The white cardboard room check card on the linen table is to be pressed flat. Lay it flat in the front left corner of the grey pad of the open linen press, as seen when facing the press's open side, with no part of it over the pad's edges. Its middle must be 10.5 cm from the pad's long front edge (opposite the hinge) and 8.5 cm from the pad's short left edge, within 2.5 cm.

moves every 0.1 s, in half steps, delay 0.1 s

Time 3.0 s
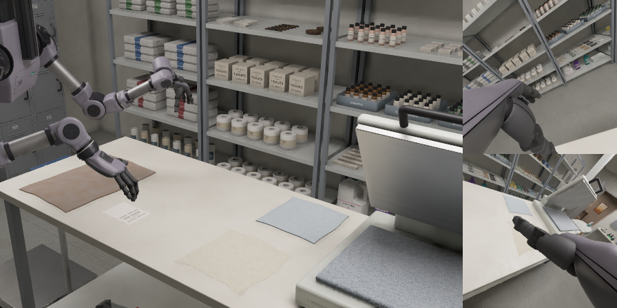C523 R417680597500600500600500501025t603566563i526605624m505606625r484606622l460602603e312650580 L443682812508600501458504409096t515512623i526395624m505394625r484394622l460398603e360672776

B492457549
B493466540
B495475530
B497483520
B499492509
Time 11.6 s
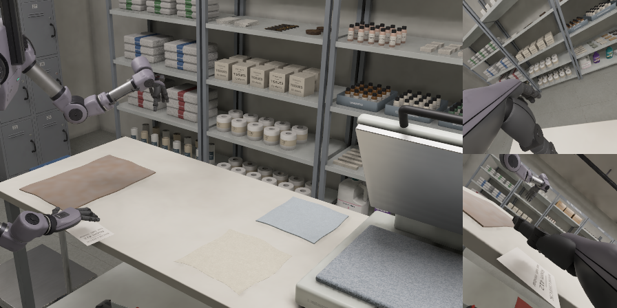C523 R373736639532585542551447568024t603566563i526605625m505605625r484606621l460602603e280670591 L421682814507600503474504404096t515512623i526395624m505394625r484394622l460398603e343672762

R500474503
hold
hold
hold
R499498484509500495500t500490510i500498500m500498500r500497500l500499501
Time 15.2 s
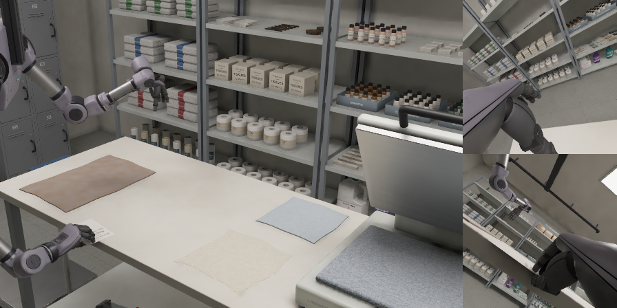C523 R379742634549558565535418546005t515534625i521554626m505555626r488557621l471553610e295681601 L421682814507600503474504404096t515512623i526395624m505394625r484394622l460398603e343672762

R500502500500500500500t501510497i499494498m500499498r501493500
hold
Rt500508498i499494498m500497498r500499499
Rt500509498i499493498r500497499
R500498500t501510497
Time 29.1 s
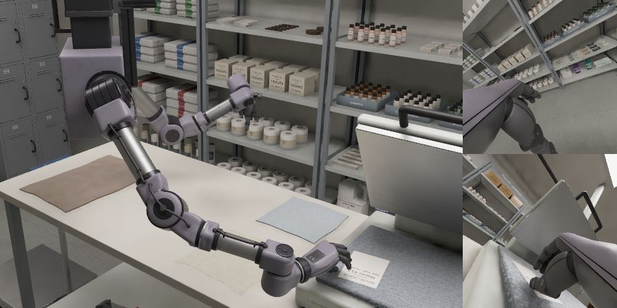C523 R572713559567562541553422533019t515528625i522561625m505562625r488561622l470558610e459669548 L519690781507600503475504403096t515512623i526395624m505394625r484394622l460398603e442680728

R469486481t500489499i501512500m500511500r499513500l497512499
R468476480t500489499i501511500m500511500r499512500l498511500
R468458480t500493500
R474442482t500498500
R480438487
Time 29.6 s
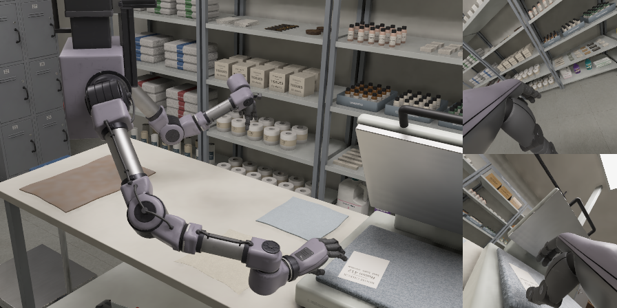C523 R564707554567562541553422533051t515513624i523579625m505579625r486579622l465580610e447667538 L519690781507600503475504403096t515512623i526395624m505394625r484394622l460398603e442680728

R485442491
R486450495
R491464495
R497480498
hold
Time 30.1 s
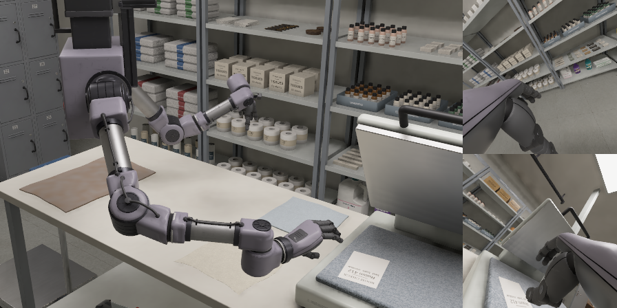C523 R559693551567562541553422533052t515513624i523580625m505581625r486581622l465580610e440657527 L519690780507600503475504403096t515512623i526395624m505394625r484394622l460398603e442680728

hold
hold
hold
hold
hold
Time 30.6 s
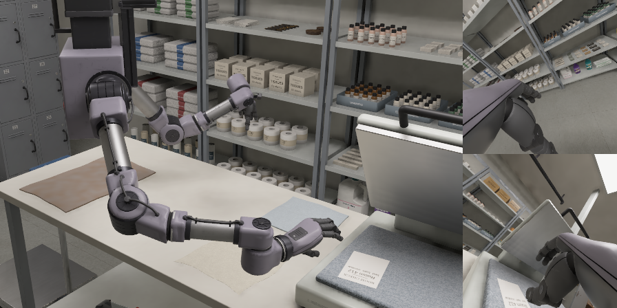C523 R559692551567562541553421532052t515513624i523580625m505581625r486581622l465580610e440657527 L519690780507600503475504403096t515512623i526395624m505394625r484394622l460398603e442680728

hold
hold
hold
hold
hold
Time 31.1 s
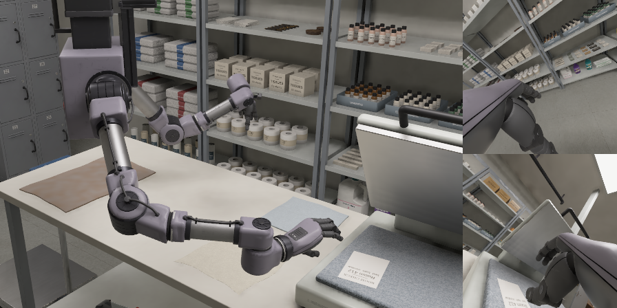C523 R559692551567562541553421532052t515513624i523580625m505581625r486581622l465580610e440657527 L519690780507600503475504403096t515512623i526395624m505394625r484394622l460398603e442680728

done
